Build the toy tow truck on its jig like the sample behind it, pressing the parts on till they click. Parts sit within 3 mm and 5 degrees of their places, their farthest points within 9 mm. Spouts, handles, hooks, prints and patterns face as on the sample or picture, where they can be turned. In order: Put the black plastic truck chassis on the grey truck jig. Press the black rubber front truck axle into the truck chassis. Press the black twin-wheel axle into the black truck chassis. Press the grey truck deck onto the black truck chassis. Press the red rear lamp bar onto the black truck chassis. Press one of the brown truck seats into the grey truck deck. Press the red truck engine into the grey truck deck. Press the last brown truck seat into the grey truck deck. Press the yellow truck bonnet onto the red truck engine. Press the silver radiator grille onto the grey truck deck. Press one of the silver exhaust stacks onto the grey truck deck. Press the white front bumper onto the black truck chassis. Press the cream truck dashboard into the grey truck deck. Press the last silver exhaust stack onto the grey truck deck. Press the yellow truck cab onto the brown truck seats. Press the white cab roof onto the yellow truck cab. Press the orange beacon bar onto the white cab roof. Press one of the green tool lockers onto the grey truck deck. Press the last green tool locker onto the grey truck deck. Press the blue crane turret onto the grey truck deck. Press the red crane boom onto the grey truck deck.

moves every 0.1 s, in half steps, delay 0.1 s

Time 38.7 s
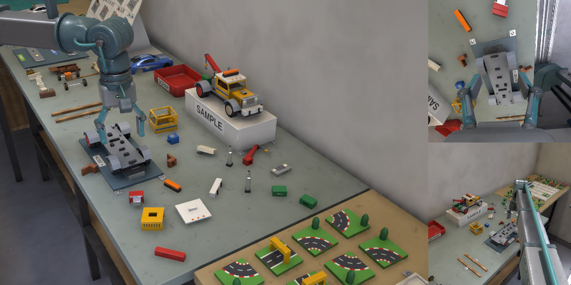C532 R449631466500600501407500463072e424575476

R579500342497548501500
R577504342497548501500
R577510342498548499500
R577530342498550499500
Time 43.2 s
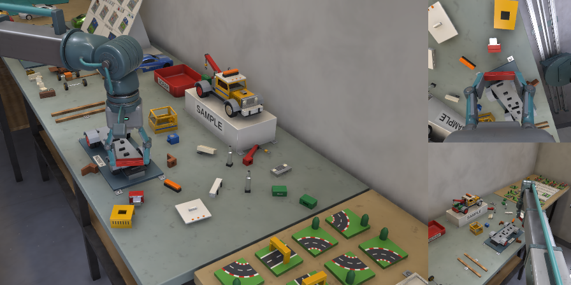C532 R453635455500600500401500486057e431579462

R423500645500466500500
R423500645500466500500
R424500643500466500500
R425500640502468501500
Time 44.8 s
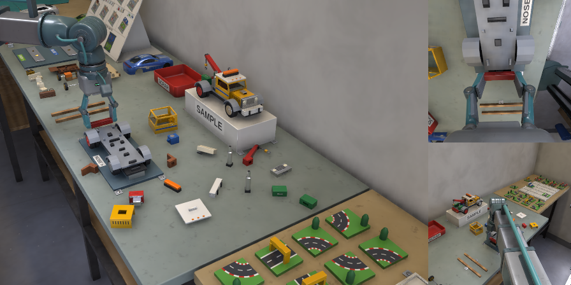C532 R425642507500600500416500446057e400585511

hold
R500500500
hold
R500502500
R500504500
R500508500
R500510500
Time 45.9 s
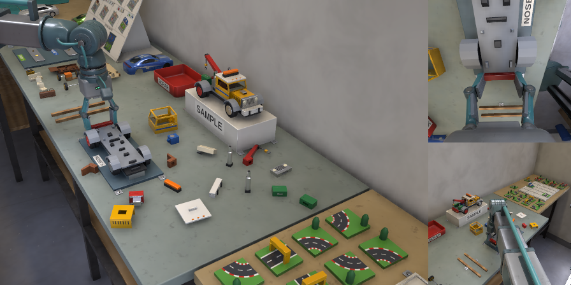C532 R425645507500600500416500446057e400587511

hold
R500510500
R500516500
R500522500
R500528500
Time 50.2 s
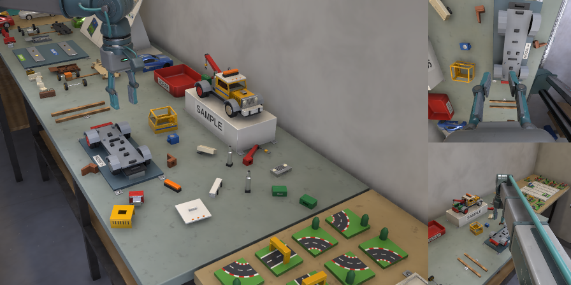C532 R448622493500600499423500436036e423564498

R623538421500480500500
R601566435500484500500
R577586450500488500500
R545596470
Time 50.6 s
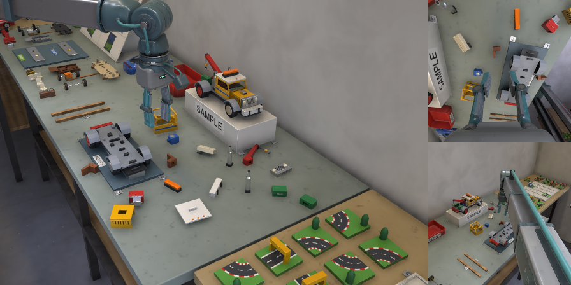C532 R470629478499600500431500428036e448572483

R522592486
R506574496
R501552498
R500528500
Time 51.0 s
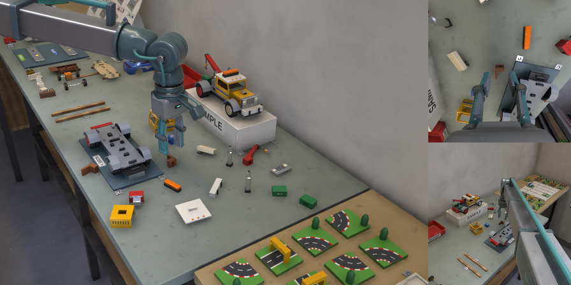C532 R474642475499600500432500426036e451582482

hold
R500502500
hold
hold
R500506500500506500500
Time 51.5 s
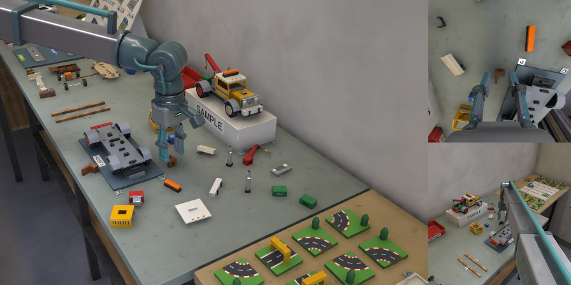C532 R474646475500600500432500426036e451585482

R499512502500512500500
R499522502
R500530500
R500530500
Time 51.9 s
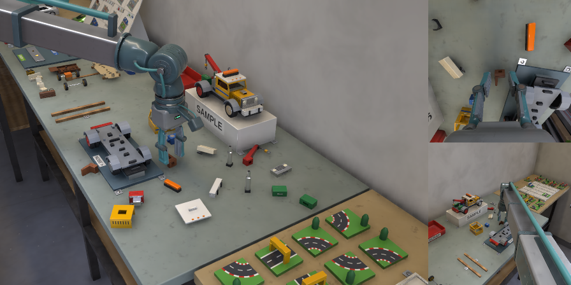C532 R474648475500600500429500430036e451587482

R500524500500500500464
R500514500
R500508500
hold
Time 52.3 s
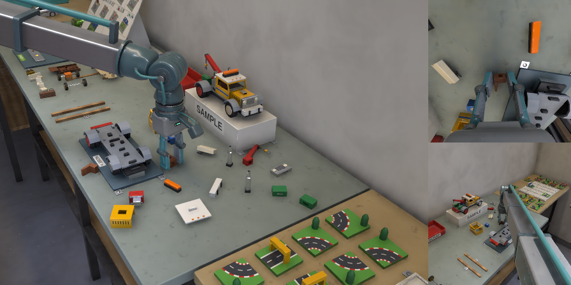C532 R474652475500600500429500430024e451590482

hold
hold
hold
R500490500
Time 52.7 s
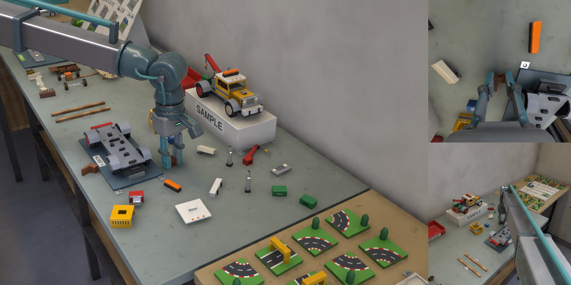C532 R474652475500600500429500430021e451591482

R500476500
R499448502
R495426506500498500500
R488416521500486500500
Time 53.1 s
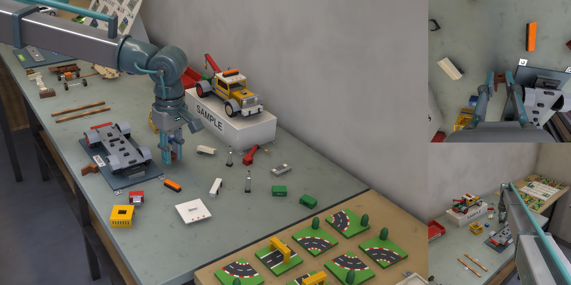C532 R474647475500600500429500430021e451588482

R478420543500472500500
R463442573500454500500
R450464600500438500500
R438484621500424500500
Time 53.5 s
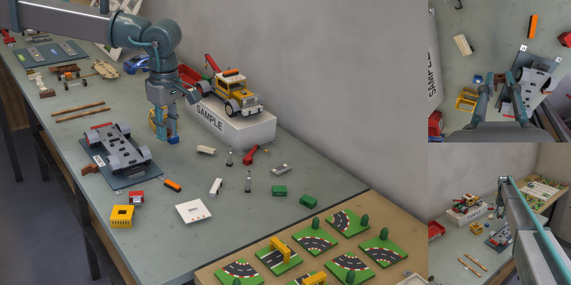C532 R469634486500600500446500416021e445575491

R432494634500414500500
R429498641502410501500
R428502643501408503500
R428506643501408503500
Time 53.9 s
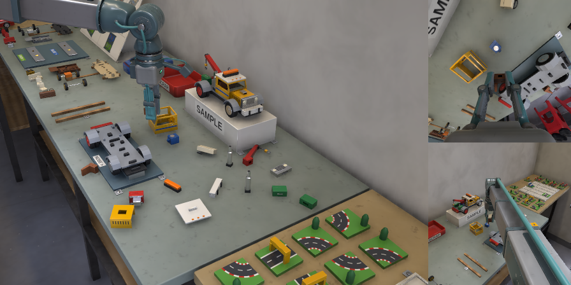C532 R459633506500600500487500401021e436574507

R430514639501410503500
R437534625502420501500
R448554606502432501500
R462572575500450500500
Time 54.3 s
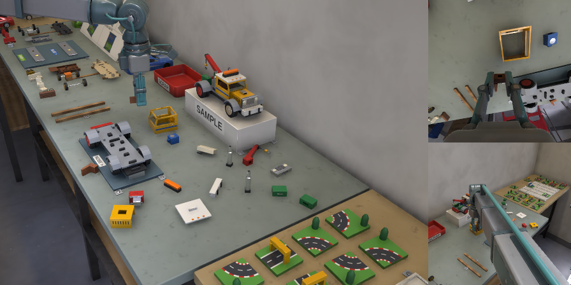C532 R448637528499600499537500407021e424576527

R477578549500468500500
R486566524500484500500
R495548511
R498528504
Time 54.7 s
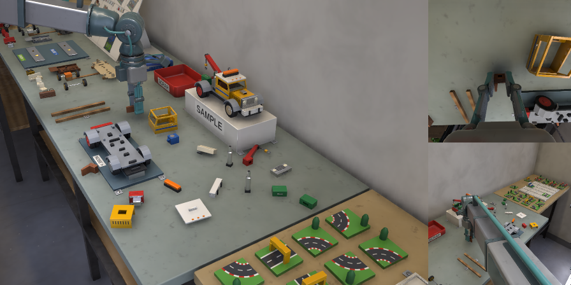C532 R444649536499600499553500415021e419586536

R500516500
R500508500
R500506500
hold
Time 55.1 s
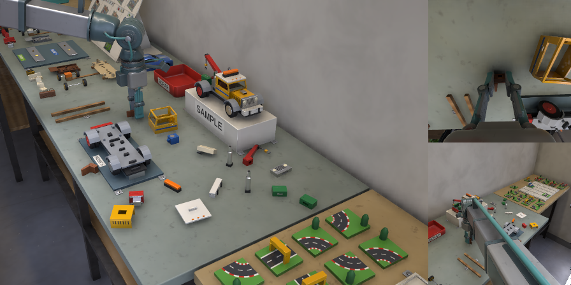C532 R444652537499600499554500416021e419589536

hold
R500500500
hold
hold
R500500500500500500510
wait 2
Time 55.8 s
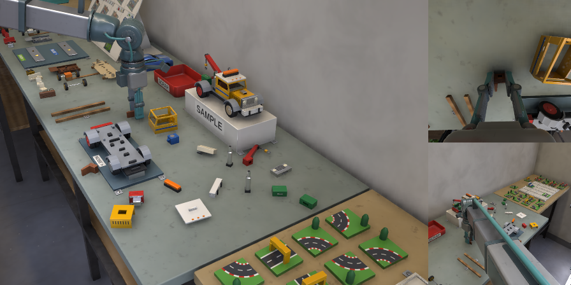C532 R444652537499600499554500416025e419590536

hold
R500494500
R500480500
R500460500503504499500
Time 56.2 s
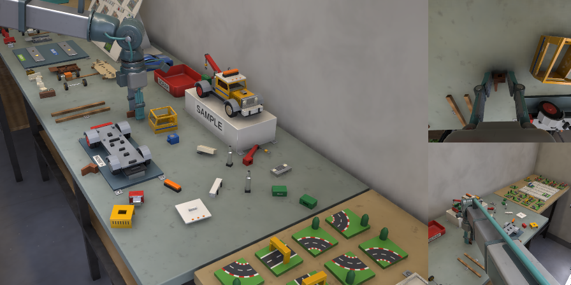C532 R444651537499600499554500416032e419590536

R498438499504514495500
R496432498506532492489
R496444498511554485500
R494464499517574482500
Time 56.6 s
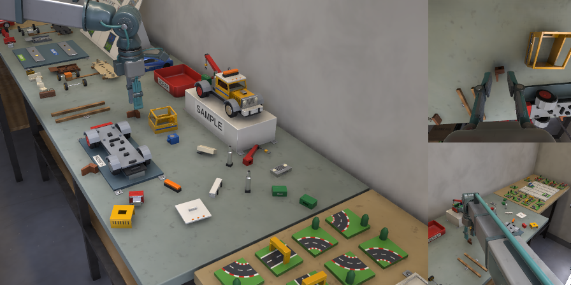C532 R443642537502600502544500410032e418582535

R495484497525590481500
R493494497532600480500
R493500497537604482500
R492500498543604485500
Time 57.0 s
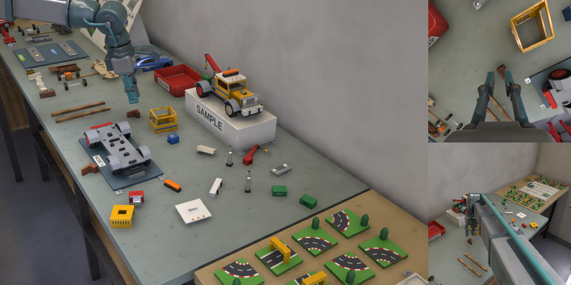C532 R442639536517598511495512401021e409579531

R492502498548602487500
R492502498551600491500
R492502498556598493500
R492500498559596497500
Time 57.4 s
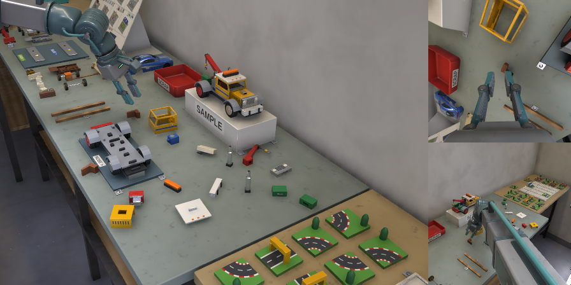C532 R441639536534592522444538427020e399582525

R493502497564594499500
R493500497568592501500
R493502497571588505500
R492502498576584507500
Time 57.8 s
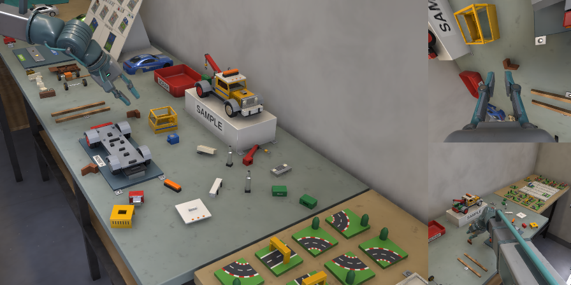C532 R440639536549581532418556484021e389586520

R494502499580580509500
R492504498583578511500
R493502497584574513500
R495508497584566515500
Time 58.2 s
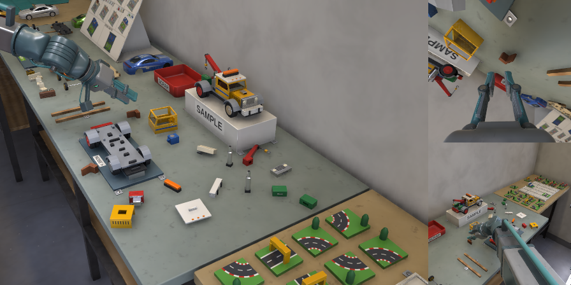C532 R438640535562567540423544547021e380593516

R495516497579556515500
R496524498567544512500
R496530498549530508500
R497526501531518506500
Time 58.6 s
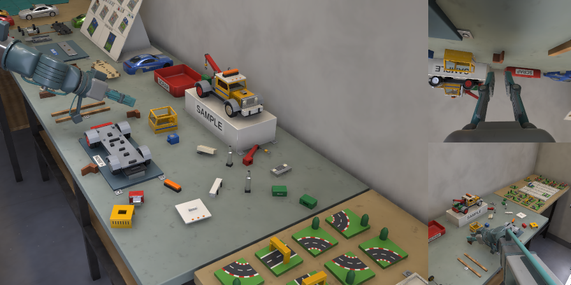C532 R438642535571553546442509581021e375601513

R500516500
R500508500
hold
R500500500500500500500
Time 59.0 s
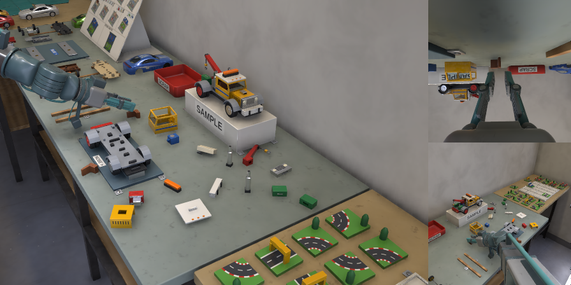C532 R437645535573550547446500584020e374606512

R500500500
hold
R500506500
R500512500
R500522500
R500528500
R500528500
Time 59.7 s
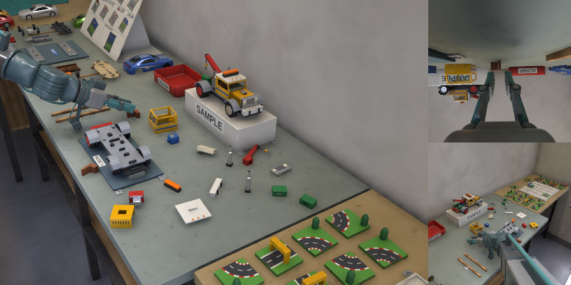C532 R437647535573550547446500584020e374608512

R500522500500502500480
R500514500
R500508500
hold
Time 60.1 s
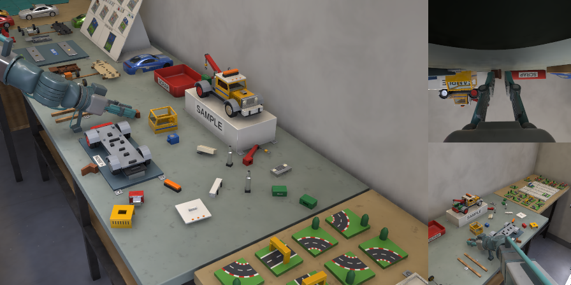C532 R437651535573550546447500585017e374611513

hold
hold
hold
R500488500
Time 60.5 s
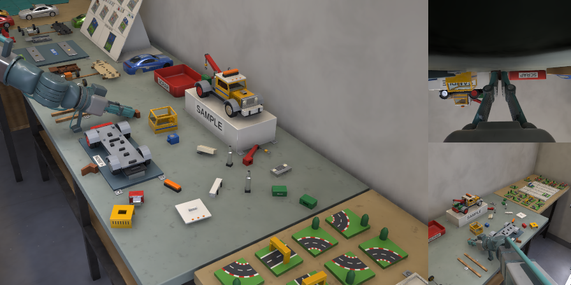C532 R437651535573550546447500585006e374612513

R500472496498500504500
R501438485492498512500
R499414469484498524500
R501408447474498541500
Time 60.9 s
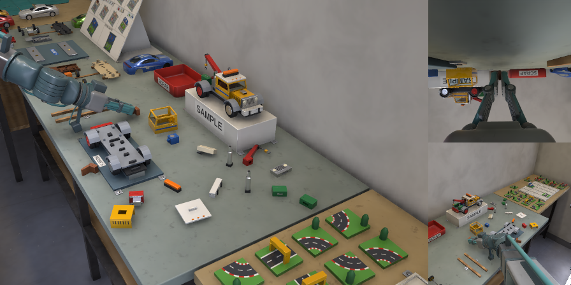C532 R437647534572552546446500584006e374607512

R501416428466500553500
R503436409458502566500
R503456391447502579500
R505474376440502589500
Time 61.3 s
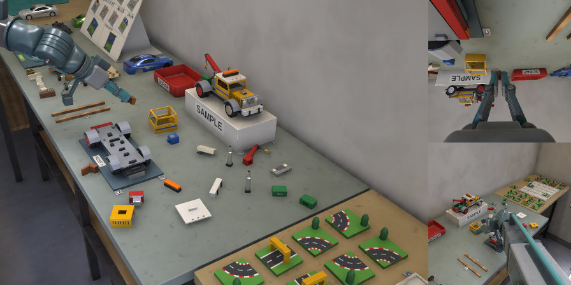C532 R438633524554576536445500584006e383584509

R504488369437502596500
R507492368436502598500
R505496372437502596500
R505504385443502588500
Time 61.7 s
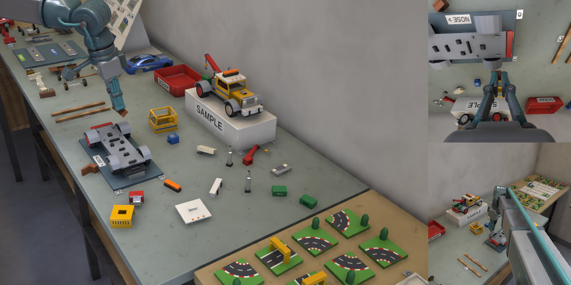C532 R438630504507600505446500584006e410571505

R504518407452500573500
R504530435465500554500
R502538463479498534500
R501534485
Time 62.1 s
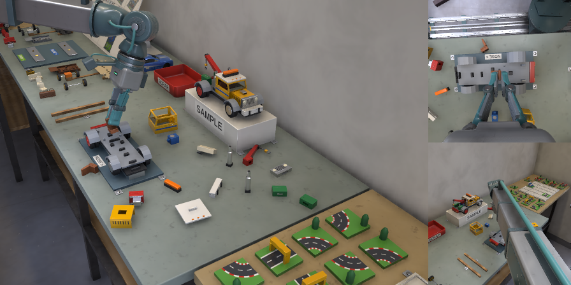C532 R439631486464590477447501585006e435577504

hold
R500510500
R500504500500500500500
hold
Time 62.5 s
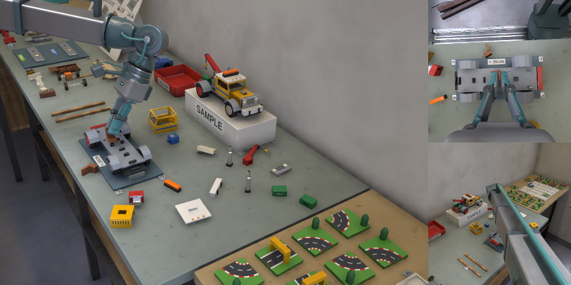C532 R439635484458586473446500584005e439583504

hold
hold
R500504500
R500508500
R502512501
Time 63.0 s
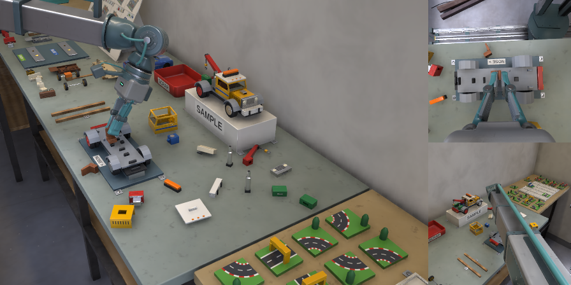C532 R439636484458586473446500584005e439583504

R502514501
R500514500
R499512502
R499512502
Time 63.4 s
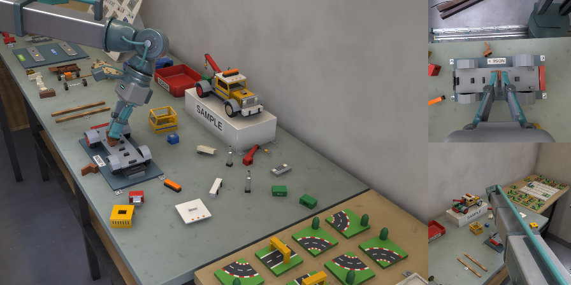C532 R439638484458586473446500584005e439585504

hold
hold
R500510500
R500518500
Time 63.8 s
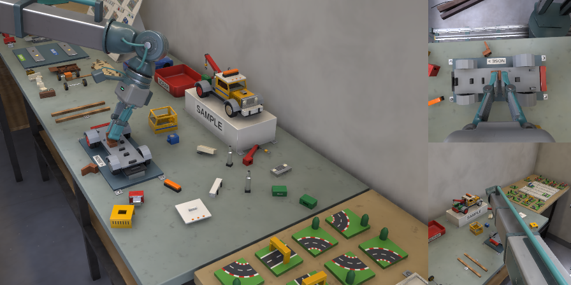C532 R439639484458586472446501584005e439586504

R500524500
R500530500
R502532501
hold
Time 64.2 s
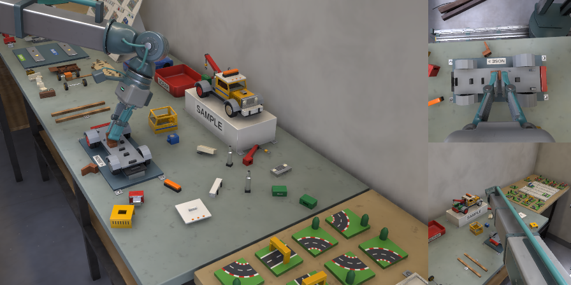C532 R439639485457586472446501584005e439586505

hold
R500514500500500500500
R500502500500500500510
R500498500500500500506
hold
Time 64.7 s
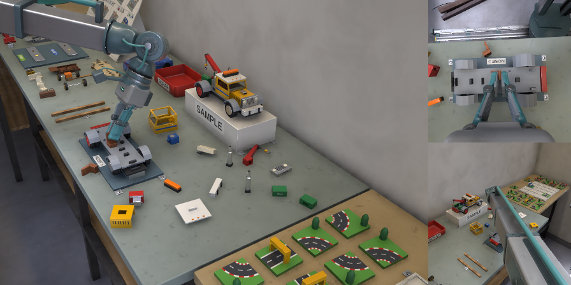C532 R439639485457586471446501584008e439587505

hold
R498496499
R500488500
R500476500
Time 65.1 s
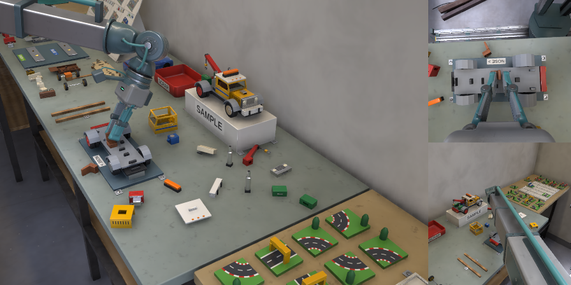C532 R439639485457586472446501584012e439586505

R501454498
R502438496504498500533
R508438484514492498500
R513452468529484498500
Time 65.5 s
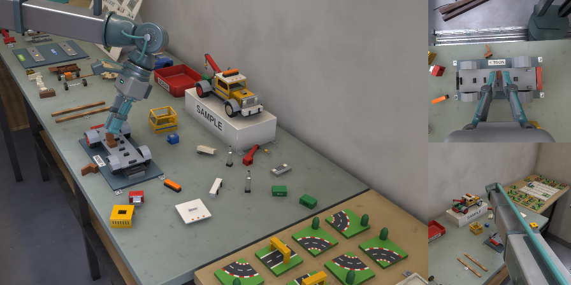C532 R439633484457586472446501584012e439580504

R522472444549472494500
R531486424566462491500
R539496408580452485500
R543500399588446477500
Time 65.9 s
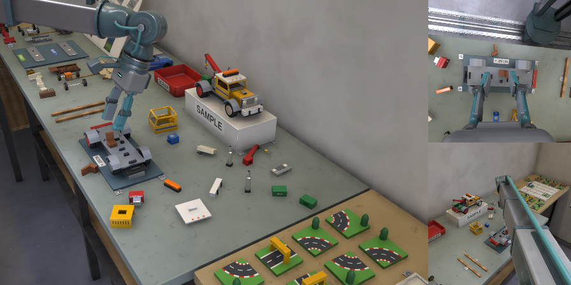C532 R442626477462592488435483574043e439572490

R546506393590442469500
R546514393590442463500
R546536393588442455500
R545556395584446449500
